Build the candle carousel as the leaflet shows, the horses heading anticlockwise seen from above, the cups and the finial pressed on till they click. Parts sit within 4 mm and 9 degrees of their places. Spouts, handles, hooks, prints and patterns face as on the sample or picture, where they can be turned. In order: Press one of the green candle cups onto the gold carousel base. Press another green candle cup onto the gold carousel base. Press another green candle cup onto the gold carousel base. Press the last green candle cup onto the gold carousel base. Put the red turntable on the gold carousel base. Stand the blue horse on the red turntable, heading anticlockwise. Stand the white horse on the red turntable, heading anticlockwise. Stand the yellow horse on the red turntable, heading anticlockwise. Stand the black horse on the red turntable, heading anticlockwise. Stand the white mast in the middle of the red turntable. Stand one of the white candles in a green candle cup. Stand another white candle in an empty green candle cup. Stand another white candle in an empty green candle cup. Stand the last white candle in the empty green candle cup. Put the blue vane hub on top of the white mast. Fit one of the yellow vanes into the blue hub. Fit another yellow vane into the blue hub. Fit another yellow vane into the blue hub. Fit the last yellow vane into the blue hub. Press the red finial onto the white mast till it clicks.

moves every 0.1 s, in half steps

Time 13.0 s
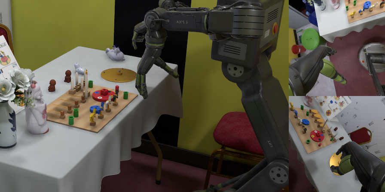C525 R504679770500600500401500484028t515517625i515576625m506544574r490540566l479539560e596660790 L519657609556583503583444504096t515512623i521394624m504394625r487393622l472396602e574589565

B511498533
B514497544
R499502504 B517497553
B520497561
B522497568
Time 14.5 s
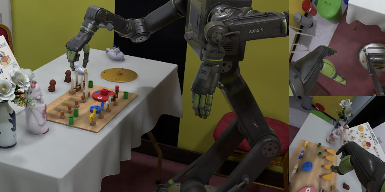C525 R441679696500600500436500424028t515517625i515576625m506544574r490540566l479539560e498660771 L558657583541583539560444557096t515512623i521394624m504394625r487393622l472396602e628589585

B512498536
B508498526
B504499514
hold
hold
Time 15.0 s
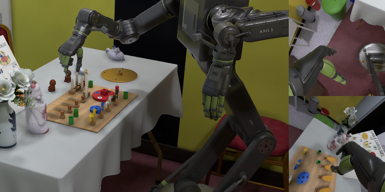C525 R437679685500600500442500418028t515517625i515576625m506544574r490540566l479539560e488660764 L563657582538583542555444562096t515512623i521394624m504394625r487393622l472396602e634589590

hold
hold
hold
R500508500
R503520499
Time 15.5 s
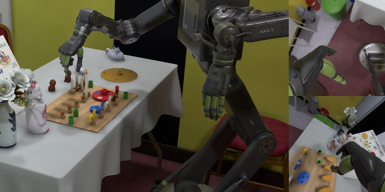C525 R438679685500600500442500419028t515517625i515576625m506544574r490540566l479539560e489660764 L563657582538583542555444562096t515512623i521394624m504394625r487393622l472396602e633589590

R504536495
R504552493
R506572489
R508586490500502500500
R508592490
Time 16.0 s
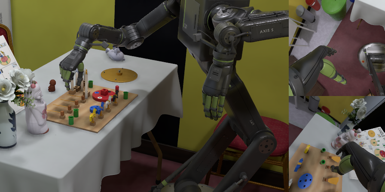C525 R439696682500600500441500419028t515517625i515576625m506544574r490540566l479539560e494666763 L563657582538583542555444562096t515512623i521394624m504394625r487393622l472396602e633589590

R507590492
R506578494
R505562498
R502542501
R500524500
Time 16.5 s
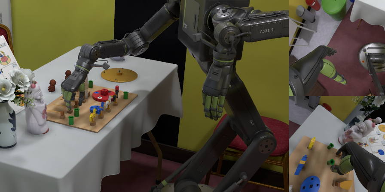C525 R440714681500600500441500419028t515517625i515576625m506544574r490540566l479539560e499671761 L563657582538583542555444562096t515512623i521394624m504394625r487393622l472396602e633589590

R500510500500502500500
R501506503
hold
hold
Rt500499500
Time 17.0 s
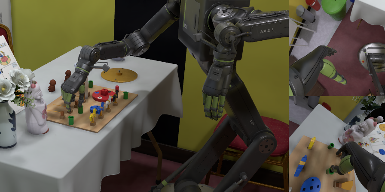C525 R440716680500600500440500420027t515518624i515576625m506544574r490540566l479539560e499672760 L563657582538583542555444562096t515512623i521394624m504394625r487393622l472396602e633589590

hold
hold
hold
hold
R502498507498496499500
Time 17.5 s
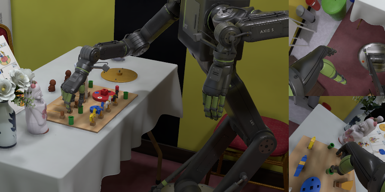C525 R440716680500600500441500419028t515517624i515576625m506544574r490540566l479539560e499672760 L563657582538583542555444562096t515512623i521394624m504394625r487393622l472396602e633589590

R505490510498492499500
R511482518497484501500
R518480529499474502500
R517492536500472500500
R512504534498474499500
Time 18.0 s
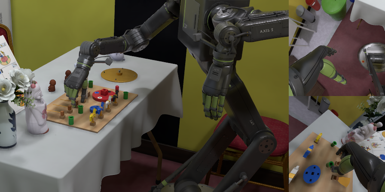C525 R443713687500600500457500410028t515517624i515576625m506544574r490540566l479539560e499669767 L563657582538583542555444562096t515512623i521394624m504394625r487393622l472396602e633589590

R507512523498482499500
R502512513500490500500
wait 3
R501500503
hold
hold
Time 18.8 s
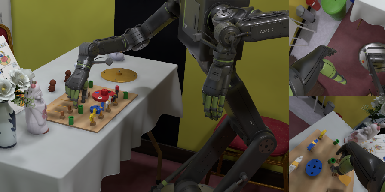C525 R444716689500600499464499407028t515517624i515576625m506544574r490540566l479539560e499669770 L563657582538583542555444562096t515512623i521394624m504394625r487393622l472396602e633589590

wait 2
R500508500t500505500i500496500
R502516501501500498500i500495500
R502524501t500505500
R500524500t500504500i500495500
R500518500t500504500i500495500
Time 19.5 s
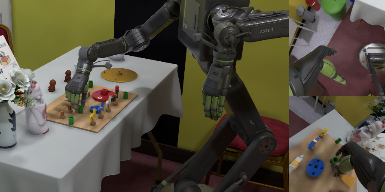C525 R444720688501600500463500407020t515522624i515571625m506544574r490540566l479539560e500670768 L563657582538583542555444562096t515512623i521394624m504394625r487393622l472396602e633589590

R501510503t500504500i500495500
Rt500504500i500495500
Rt500504500i500495500
Rt500505500i500495500
R499498502t500505500i500495500
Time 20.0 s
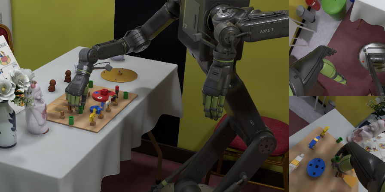C525 R444722689501600500464500407010t515528625i516564626m506544574r490540566l479539560e500670768 L563657582538583542555444562096t515512623i521394624m504394625r487393622l472396602e633589590

Rt500505500i500495500
Rt500503499i500496499r500500499
Rt500508497i501491497m500500497r500500498l500500498
Rt501513496i502487495r500500497l501500497
Rt501514495i502487495m500500497r500500497
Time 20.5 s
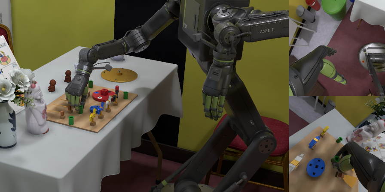C525 R444722689501600500463500407007t515530624i516561625m506544572r490540564l479539558e500670768 L563657582538583542555444562096t515512623i521394624m504394625r487393622l472396602e633589590

Rt501516495i502486495m500500497r500500497l501501497
Rt502518495i503484495m500500497r500500497
R499496502t502519494i503482494m500500497r500500497l500500498
R499494502t502519494i503481493m500500497r500500497l500500498
R499488502m500500497l500500498
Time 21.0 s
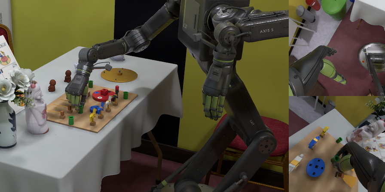C525 R444721689501600500463500407006t515531624i515561625m506544568r490540560l479540554e500670768 L563657582538583542555444562096t515512623i521394624m504394625r487393622l472396602e633589590

R501484503m500500497r500501497l500501498
R501478503
R499472502m500500497l500501498
R499464502
R501460503t503519494m500501498r500501499l500501499
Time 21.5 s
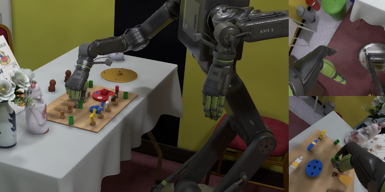C525 R444716689500600500463500407006t515531624i515561625m506544564r490541557l478541551e499669769 L563657582538583542555444562096t515512623i521394624m504394625r487393622l472396602e633589590

R504452508
R506448515
R510446533500498500500r499502500
R519450551
R524458574500496500500
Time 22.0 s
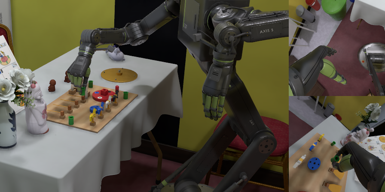C525 R446702695500600500464500407007t515531624i515561625m506545563r490543556l478542551e498664777 L563657582538583542555444562096t515512623i521394624m504394625r487393622l472396602e633589590

R527466587498492499500
R530474599499490497500
R528480605501488498500
R525488608500488500500
R520492608500488500500
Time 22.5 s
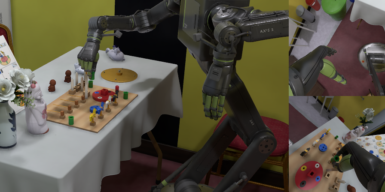C525 R453696721500600499473499404007t515531624i515561625m506545563r490543556l478542551e509655799 L563657582538583542555444562096t515512623i521394624m504394625r487393622l472396602e633589590

R516494609501486498500
R514498608501486498500
R509502609501488498500
R507504610500488500500
R509506609500486500500
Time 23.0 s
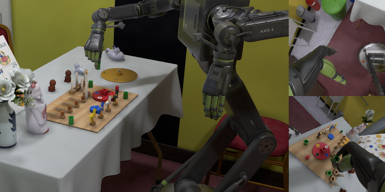C525 R457695751500600499484499401007t515531624i515561625m506545563r490543556l478542551e520640814 L563656582538583542555444562096t515512623i521394624m504394625r487393622l472396602e633589590

R514510608501486498500
R517514605501488498500
R522518604500488500500
R528520603500486500500
R533522602503486499500
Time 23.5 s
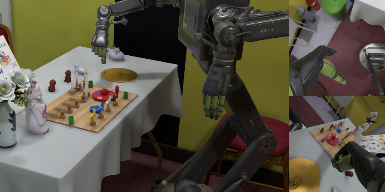C525 R462700779501600498496498400007t515531624i515561625m506545563r490543556l478542551e527628820 L563656582538583542555444562096t515512623i521394624m504394625r487393622l472396602e633589590

R538524600503486499500
R541526596500486500500
R544528595500488500500e501470504
R545532591503490499500
R544534587503492499500
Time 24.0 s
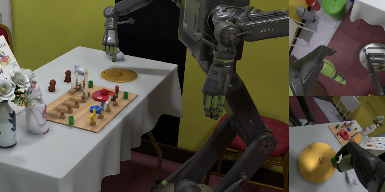C525 R473707806501600499507499400007t515531624i515561625m506545563r490543556l478542551e528621822 L563656583537583542555444562096t515512623i521394624m504394625r487393622l472396602e633589590

R543536578
R536536561500498500500
R527534545t501519494r500500499
R516528527
R506520513
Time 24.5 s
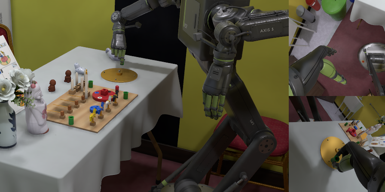C525 R481717821501600498509498400007t515531624i515561625m506545563r490543556l478542551e531630821 L563656583537583542555444562096t515512623i521394624m504394625r487393622l472396602e633589590

R501510503
R498502499
hold
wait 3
R497498497
hold
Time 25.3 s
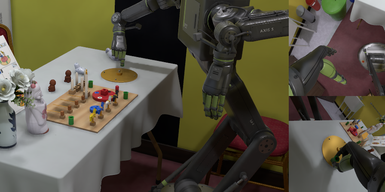C525 R481718822501600499509499400007t515531624i515561625m506545563r490543556l478542551e531631821 L563656583538583542555444562096t515512623i521394624m504394625r487393622l472396602e633589590

hold
hold
hold
R499498497
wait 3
R501500498
R503502499497500497500
R505504498495500496500
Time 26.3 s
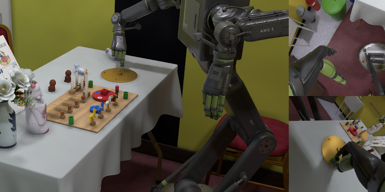C525 R482719822502600498509498400007t515531624i515561625m506545563r490543556l478542551e531632821 L563656583538583542555444562096t515512623i521394624m504394625r487393622l472396602e633589590

R503506497
R501508498
R499510497
R498508499
R498508499
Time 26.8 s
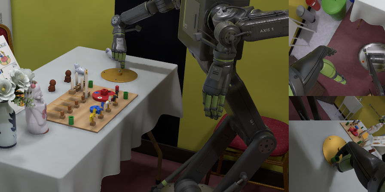C525 R482721821503600497509496400007t515531624i515561625m506545563r490543556l478542551e531636819 L563656583538583542555444562096t515512623i521394624m504394625r487393622l472396602e633589590

R501510498
R501510498
R499510497
R501512498t503519493
R501496498
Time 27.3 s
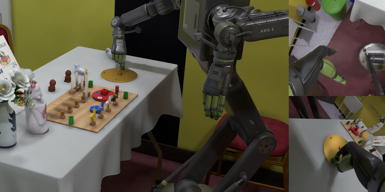C525 R482723821502600497509496400006t514531624i516560625m506545563r490543556l478542551e530638818 L564656583537583542555444562096t515512623i521394624m504394625r487393622l472396602e633589590

hold
hold
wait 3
Rt502510498i502491497
Rt500501500i500499500
Rt500498500i500502500
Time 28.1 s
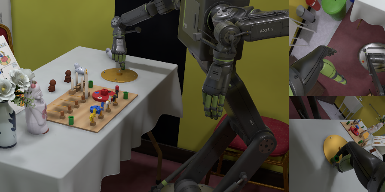C525 R482723821503600497509496401008t514530624i516560625m506545563r490543556l478542551e530638819 L563656583538583542555444562096t515512623i521394624m504394625r487393622l472396602e633589590

Rt500496500i499504500
Rt500490500i499511500m500500502r500499502l500499501
Rt501487500i500515500m500497504r500497503l501497503
Rt501491500i500511500m500500505r500498506l500499504
Rm500500506r500499504l500499503
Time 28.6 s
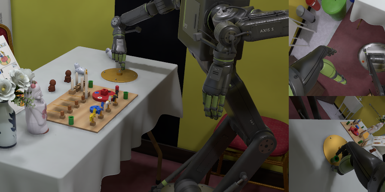C525 R482723821502600497509496400027t515518624i515576625m506543566r490540559l478540553e530637819 L563656583538583542555444562096t515512623i521394624m504394625r487393622l472396602e633589590

Ri500501500m500500506l501499505
Rm500500505r500500502
Rm500500504r500500502l501500504
R499496497r500500502l500500502
R499492497r500500502
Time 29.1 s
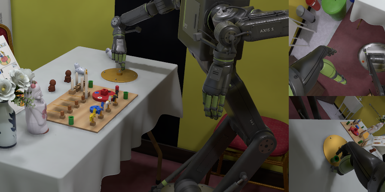C525 R482722821503600497509496400029t515517624i515577625m506544574r490540564l479539559e530637819 L563656583538583542555444562096t515512623i521394624m504394625r487393622l472396602e633589590

R498488499r500500502
R498480499r500500502
R500468500
R498464493
R494468479
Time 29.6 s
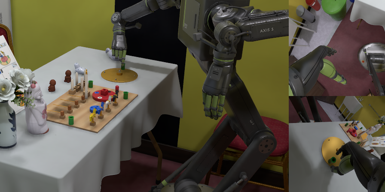C525 R482716821502600497509497400029t515517624i515577625m506544574r490540566l478539560e531631821 L563656583538583542555444562096t515512623i521394624m504394625r487393622l472396602e633589590

R490472461
R488474441499498502500
R485478421e475432504
R482482405e465434497
R482482399e474458495
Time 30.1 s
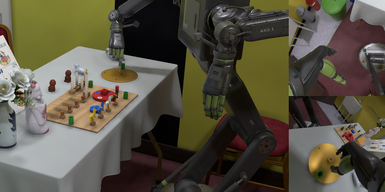C525 R479710804502600497510497401029t515517624i515577625m506544574r490540566l478539560e527615822 L563656583538583542555444562096t515512623i521394624m504394625r487393622l472396602e633589590

R483484395e496492499
R485488394e516536501
R484490393e523566501
R484490393e515578494
R484492393e500574487
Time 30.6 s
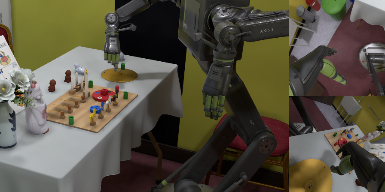C525 R475707775502600497510497401029t515517624i515577625m506544574r490540566l478539560e529624822 L563656583538583542555444562096t515512623i521394624m504394625r487393622l472396602e633589590

R482492392500500500500
R482494392
R482494392
R484494393500500500500
R483494395501498503500
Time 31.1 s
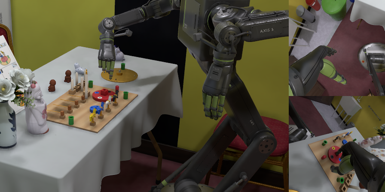C525 R471706746502600498511497401029t515517624i515577625m506544574r490540566l478539560e523644814 L563656582538583542555444562096t515512623i521394624m504394625r487393622l472396602e633589590

R481496394
R480496396
R479496394
R477498395500498500500
R476498397
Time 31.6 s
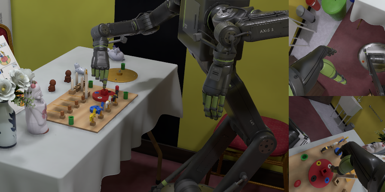C525 R466705718501600499513498401029t515517624i515577625m506544574r490540566l478539560e510660796 L563656582538583542555444562096t515512623i521394624m504394625r487393622l472396602e633589590

R473498398
R471498399499498502500
R465500399
R461500402501498503500
R456502405
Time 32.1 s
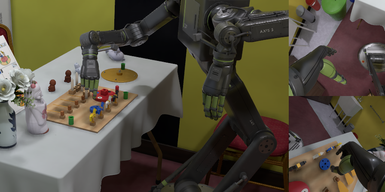C525 R457705690501600499514499401029t515517624i515577625m506544574r490540566l478539560e496665772 L563657582538583542555444562096t515512623i521394624m504394625r487393622l472396602e633589590

R451504407
R447506414
R444510424
R447516438
R455522453
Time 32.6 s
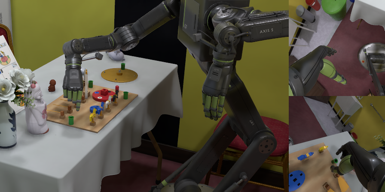C525 R445707669501600500515500401029t515517624i515577625m506544574r490540566l478539560e487661745 L563657582538583542555444562096t515512623i521394624m504394625r487393622l472396602e633589590

R469524473
R485522489
R494514498499500502500
hold
hold
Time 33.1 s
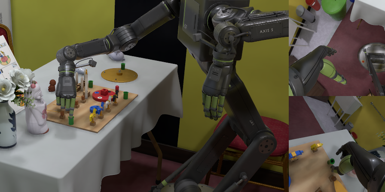C525 R439713663500600500515500401029t515517624i515577625m506544574r490540566l478539560e486659737 L563657582538583542555444562096t515512623i521394624m504394625r487393622l472396602e633589590

R501498503
hold
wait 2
R502498505
hold
hold
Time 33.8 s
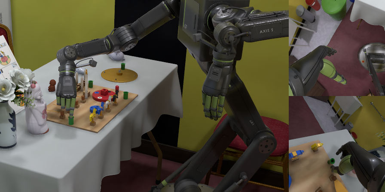C525 R439713663500600500515500401029t515517624i515577625m506544574r490540566l478539560e486659738 L563657582538583542555444562096t515512623i521394624m504394625r487393622l472396602e633589590

R501498503
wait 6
R499510502t500505500i500495500
R499522502
R499532502t500505500i500495500
R499532502t500504500i500495500
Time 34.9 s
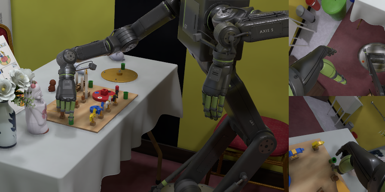C525 R438717663500600500515500401022t515521624i515572626m506544574r490540566l478539560e487660736 L563657582538583542555444562096t515512623i521394624m504394625r487393622l472396602e633589590

R501524503t500504500i500495500
R501512503t500504500i500494500
Rt500504500i500494500
Rt500504500i500494500
Rt499504500i500494500
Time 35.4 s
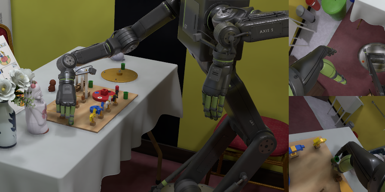C525 R438721663500600499515499401012t515527624i515563626m506544574r490540566l478539560e487660735 L563657582538583542555444562096t515512623i521394624m504394625r487393622l472396602e633589590

Rt500505500i501494500
Rt500501499i500497499
Rt501507498i501492497m500500499r500500499l500501499
Rt501513496i502487495m500500497r500500497l501500497
Rt502517495i503485494l501501497
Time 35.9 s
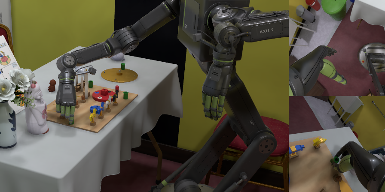C525 R438721663500600499515499401009t515528624i516560625m506544574r490540565l478539559e487660735 L563657582538583542555444562096t515512623i521394624m504394625r487393622l472396602e633589590

Rm500500497r500500497
Ri502486495m500500497r500500497l501500498
Ri502487496m500500497l500500498
Rt501511497i501491497m500500497r500500497l500500498
R502494501t501508498i501492497m500500497l500500498
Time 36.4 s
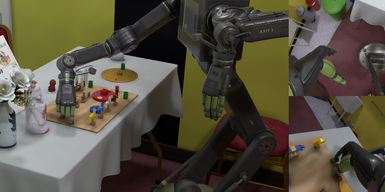C525 R438721663500600499515499401008t515530624i516560625m507544568r490540560l479540555e487660735 L563657582538583542555444562096t515512623i521394624m504394625r487393622l472396602e633589590

R502488501m500500497r500501497l500501498
R501482503m500500497l500501498
R501478504m500500497r500501498l500501498
R501472503
R499464502
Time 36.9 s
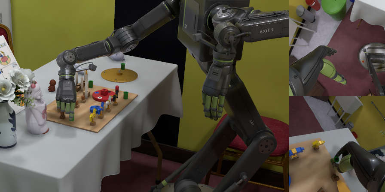C525 R439717663500600500515500401008t515529624i516560625m507544564r490541557l478541552e487660737 L563657582538583542555444562096t515512623i521394624m504394625r487393622l472396602e633589590

R501458503i501492498m500501499r500501499l500501499
R508460513
R514466526
R524468546i501491497r499501499
R533468564
